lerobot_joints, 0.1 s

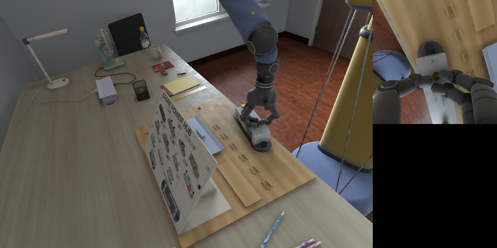R joints 86 37 -127 113 -53 -21 -157, 600 -208 83, 6 -1 -100, 74 -67 5, 2, tips 0 -15 158, 15 16 161, -15 3 158. Torso joints 902. Camera 1191 188 707, -41 -64 -65, -77 62 -13
{"j1.pos": 86.0, "j2.pos": 36.9, "j3.pos": -127.3, "j4.pos": 112.9, "j5.pos": -53.3, "j6.pos": -21.2, "j7.pos": -156.9, "grip.pos": 1, "thumb_x.pos": 0.0, "thumb_y.pos": -14.7, "thumb_z.pos": 157.9, "index_x.pos": 15.2, "index_y.pos": 16.1, "index_z.pos": 161.0, "middle_x.pos": -15.2, "middle_y.pos": 3.0, "middle_z.pos": 157.7, "t1.pos": 901.6}

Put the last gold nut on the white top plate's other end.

{"j1.pos": 86.4, "j2.pos": 36.5, "j3.pos": -127.0, "j4.pos": 113.8, "j5.pos": -54.7, "j6.pos": -22.4, "j7.pos": -153.2, "grip.pos": 0, "thumb_x.pos": 0.0, "thumb_y.pos": -11.2, "thumb_z.pos": 156.2, "index_x.pos": 15.2, "index_y.pos": 8.5, "index_z.pos": 156.8, "middle_x.pos": -15.2, "middle_y.pos": 2.7, "middle_z.pos": 157.5, "t1.pos": 901.6}
